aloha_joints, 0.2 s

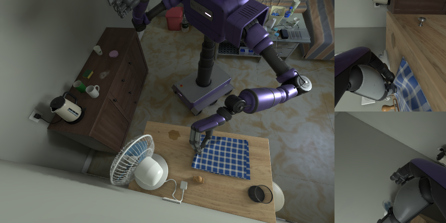R joints 65 22 -22 135 -140 70 -51, 643 -33 543, 17 97 17, 99 -16 -5, 168, tips 26 -18 216, 37 182 218, 7 183 219, -22 184 213, -49 181 180. L joints -7 71 19 115 46 -43 -30, 772 782 39, 57 56 -60, -75 65 -10, 0, tips 27 -78 217, 38 -98 222, 7 -85 218, -22 -88 213, -48 -92 191. Torso joints 398. Camera 982 926 992, -18 -44 -88, -83 55 -11
[-0.127, 1.237, 0.338, 2.006, 0.809, -0.759, -0.521, 0.00, 0.027, -0.078, 0.217, 0.038, -0.098, 0.222, 0.007, -0.085, 0.218, -0.022, -0.088, 0.213, -0.048, -0.092, 0.191, 1.132, 0.393, -0.389, 2.359, -2.439, 1.230, -0.888, 1.00, 0.026, -0.018, 0.216, 0.037, 0.182, 0.218, 0.007, 0.183, 0.219, -0.022, 0.184, 0.213, -0.049, 0.181, 0.180, 0.398]

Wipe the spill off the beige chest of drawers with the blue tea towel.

[-0.061, 1.272, 0.306, 2.023, 0.828, -0.807, -0.489, 0.00, 0.032, -0.120, 0.196, 0.034, -0.066, 0.208, 0.008, -0.074, 0.212, -0.022, -0.089, 0.213, -0.048, -0.092, 0.191, 1.128, 0.393, -0.390, 2.359, -2.440, 1.227, -0.890, 1.00, 0.026, -0.018, 0.216, 0.037, 0.182, 0.218, 0.007, 0.183, 0.219, -0.022, 0.184, 0.213, -0.049, 0.181, 0.180, 0.400]
